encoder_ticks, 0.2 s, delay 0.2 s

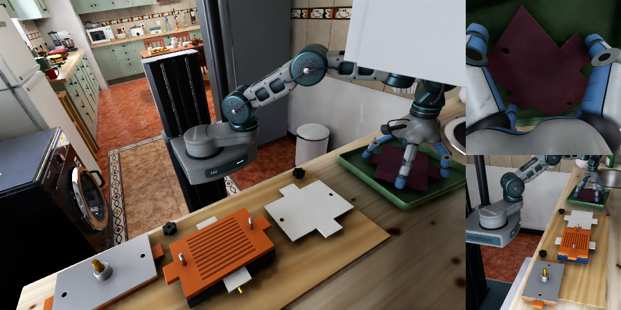R joints -67 31 51 50 0 79 -81, 537 460 27, 0 0 -100, -47 88 0, 160, tips 0 -112 145, 96 0 154, 0 112 145, -96 0 154. Torso joints 584. Base. Camera 798 -184 484, -76 31 -58, 45 89 -11
1280,2400,2630,2614,2048,2950,1122,160,0,-112,145,96,0,154,0,112,145,-96,0,154,584,0,0,2048

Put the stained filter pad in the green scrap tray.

1275,2406,2632,2625,2048,2935,1121,160,0,-112,145,81,0,159,0,112,145,-82,0,159,584,0,0,2048
